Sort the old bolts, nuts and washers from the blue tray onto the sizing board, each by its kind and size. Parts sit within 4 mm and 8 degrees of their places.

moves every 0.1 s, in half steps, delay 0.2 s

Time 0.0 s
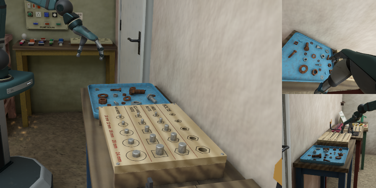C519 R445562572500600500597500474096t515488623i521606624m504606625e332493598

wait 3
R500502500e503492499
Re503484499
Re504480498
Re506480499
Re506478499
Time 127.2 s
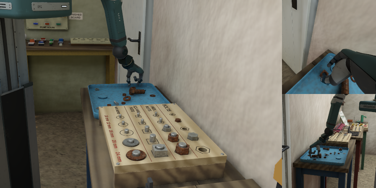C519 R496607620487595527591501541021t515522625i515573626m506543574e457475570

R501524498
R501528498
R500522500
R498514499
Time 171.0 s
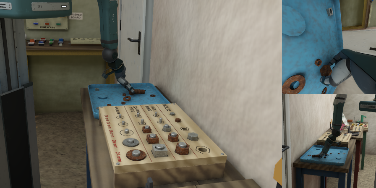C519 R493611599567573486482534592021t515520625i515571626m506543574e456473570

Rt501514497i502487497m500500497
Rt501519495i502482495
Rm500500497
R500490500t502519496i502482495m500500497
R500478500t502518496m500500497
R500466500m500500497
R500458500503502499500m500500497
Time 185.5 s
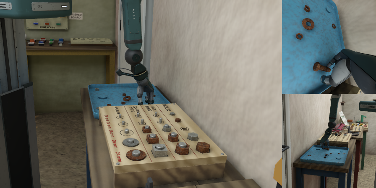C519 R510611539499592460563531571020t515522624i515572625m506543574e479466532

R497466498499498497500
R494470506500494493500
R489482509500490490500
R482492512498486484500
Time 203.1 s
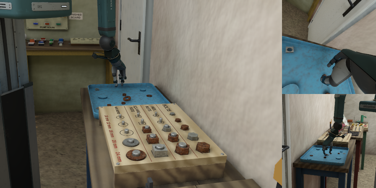C519 R475602598507598483547512587021t515522624i515572625m507544574e453459572

R417490519496466492500
R423492518497468493500
R434500516497472493500
R448510513498476496500
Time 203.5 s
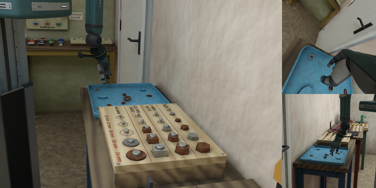C519 R458600602518597483523513596021t515522624i515572625m507544574e443456579

R467524509499486497500
R482532505500494500500
R493522500500498500500
R497508501
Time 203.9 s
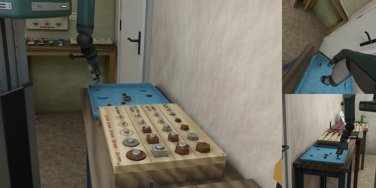C519 R447602604525596485507514599021t515522624i515572625m507544574e436458583

hold
hold
R497512501
R497524501
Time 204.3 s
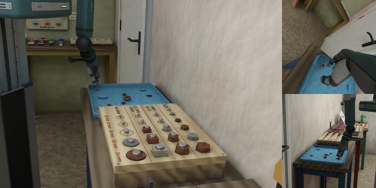C519 R447605604525596485507514599021t515522624i515572625m507544574e435461584

R499526502
R502522501
R509514497
R518506495500504500500
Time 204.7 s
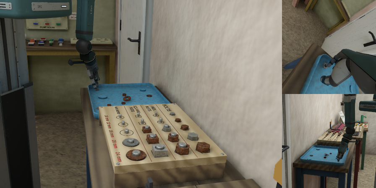C519 R446608605525596485507514599021t515522624i515572625m507544574e435465585

R519492496
R514482497500504500500
R508474498
R503472499
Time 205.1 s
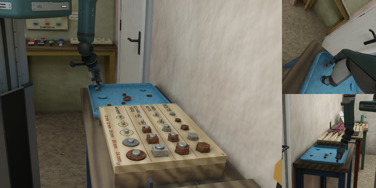C519 R449610604525596485508514599021t515522624i515572625m507544574e437466584

R501480498
hold
hold
hold
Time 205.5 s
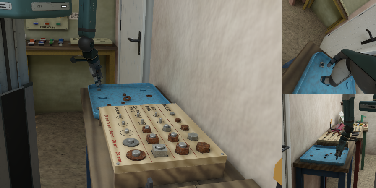C519 R450605604525596484509514599021t515522624i515572625m507544574e438461583

R504498491502506501500
R507496478505514503500
R511496466508522506500
R515496457510528507500
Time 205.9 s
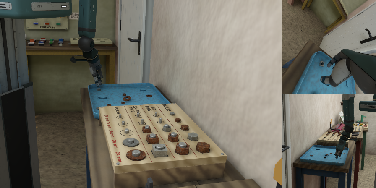C519 R450604603524596485512513598021t515522624i515572625m507544574e438461583

R518496449512532508500
R520494446513534506500
R519494443514534507500
R518496442514536507500
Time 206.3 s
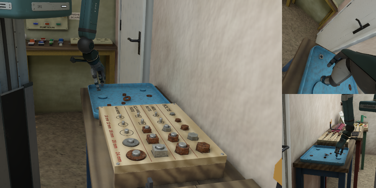C519 R453603594515598488532506594021t515522624i515572625m507544574e444461580

R518496442514536507500
R518496442513534506500
R518496442513534506500
R516498444513536506500
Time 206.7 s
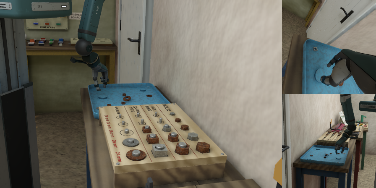C519 R457602582507600496556499583021t515522624i515572625m507544574e451463574

R516498444515536506500
R516496444514536505500
R515496442514534505500
R512498443514534505500
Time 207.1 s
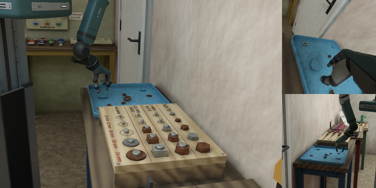C519 R460602571503600505575495565021t515522624i515572625m507544574e459467567

R512498443515534503500
R512498443515536503500
R511500445515536503500
R511500445515534503500
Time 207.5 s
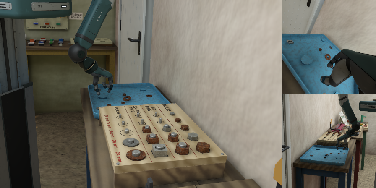C519 R462601560502599515590491543021t515522624i515572625m507544574e467471558

R508506450512530501500
R505514460510524500500
R503526473507516500500
R503532485504510501500
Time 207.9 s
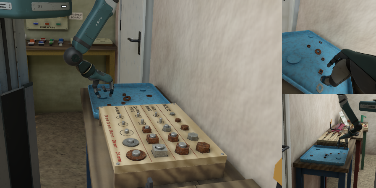C519 R464602549505597525597490520021t515522624i515572625m507544574e473476548

R503522492
hold
hold
hold
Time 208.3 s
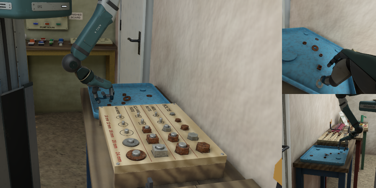C519 R465607547506596527599490513021t515522624i515572625m507544574e474483544

R500512500
R500524500
R500526500
R503522499
